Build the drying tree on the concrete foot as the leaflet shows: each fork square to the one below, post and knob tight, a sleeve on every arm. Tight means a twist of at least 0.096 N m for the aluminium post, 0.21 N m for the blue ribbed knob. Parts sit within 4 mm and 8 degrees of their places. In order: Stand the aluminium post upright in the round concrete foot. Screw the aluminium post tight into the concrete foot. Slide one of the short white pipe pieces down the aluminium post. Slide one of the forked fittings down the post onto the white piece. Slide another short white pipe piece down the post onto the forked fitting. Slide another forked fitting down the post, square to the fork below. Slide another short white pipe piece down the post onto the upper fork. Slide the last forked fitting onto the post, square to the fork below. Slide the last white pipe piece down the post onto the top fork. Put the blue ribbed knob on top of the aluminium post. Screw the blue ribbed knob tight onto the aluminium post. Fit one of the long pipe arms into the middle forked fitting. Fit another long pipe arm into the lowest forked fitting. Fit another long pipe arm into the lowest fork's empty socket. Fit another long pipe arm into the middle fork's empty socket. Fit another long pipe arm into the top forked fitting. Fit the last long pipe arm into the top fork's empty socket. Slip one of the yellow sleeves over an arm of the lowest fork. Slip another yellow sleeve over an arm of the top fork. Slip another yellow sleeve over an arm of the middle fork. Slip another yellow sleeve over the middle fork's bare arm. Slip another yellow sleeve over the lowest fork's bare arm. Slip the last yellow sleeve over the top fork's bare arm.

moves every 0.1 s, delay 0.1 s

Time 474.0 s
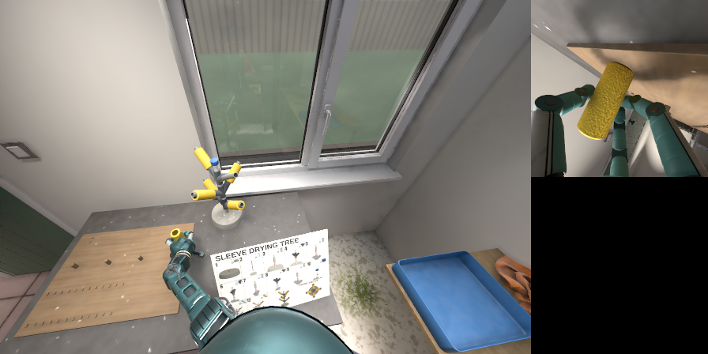C543 R394698349433547557435500424031t500452653i510506654m490506654e468642266 E508543

Rt500519497i493496496m508496496
Rt500518497i491495495m510494495
Ri490494494m512493493
Ri489494494m512493493
Ri488493493m512493493
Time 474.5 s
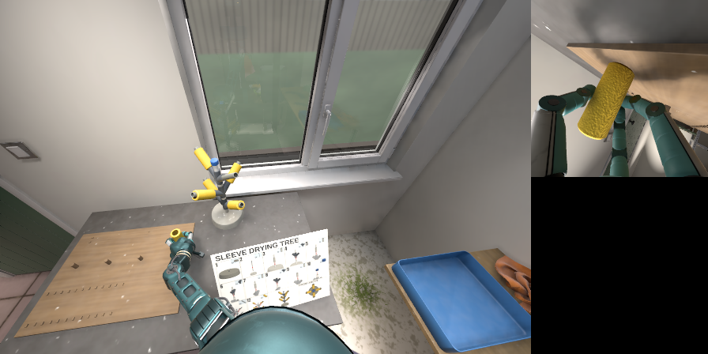C543 R394698349433547557435500424029t500453654i509505653m491505653e469642266 E508543

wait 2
R500496500
R500490500
R500479501502502502500
R500468501503503504500
R501457499504505507500
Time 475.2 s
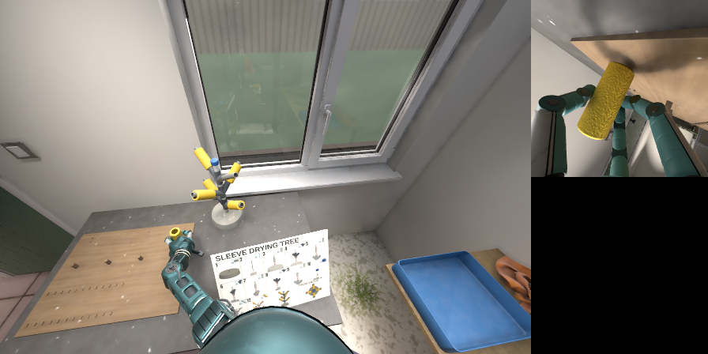C543 R394691349433545559434500425029t500453654i509505653m491505653e471644263 E508543

R504448497505508510500
R508443494505509513500
R512441492505510516500
R519442490504511518500
R525444488503512519500
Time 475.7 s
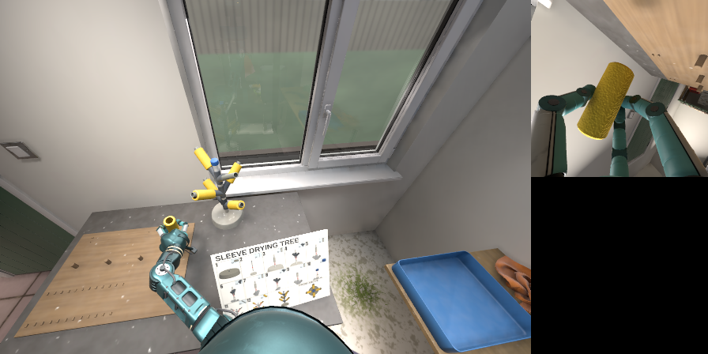C543 R399661346436525573424489436029t500453654i509505653m491505653e478649256 E508543

R531449488503512519500
R537451491502512519500
R542455495502512518500
R545457500503512518500
R546460507504512516500
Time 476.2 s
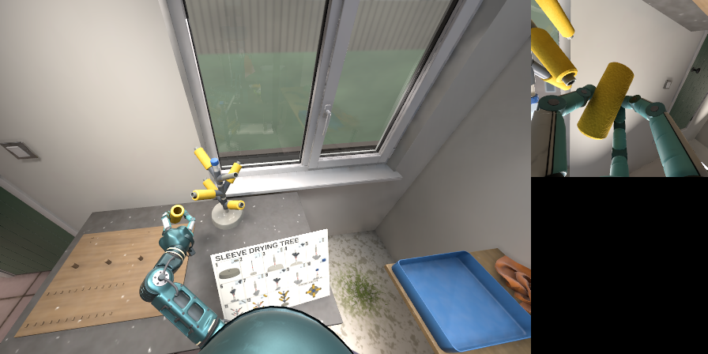C543 R419633342449502586419464453029t500453654i509505653m491505653e486651251 E508543

R547461513504512513500
R546462516504512511500
R546461518504511509500
R546462518503510508500
R547462517503510507500
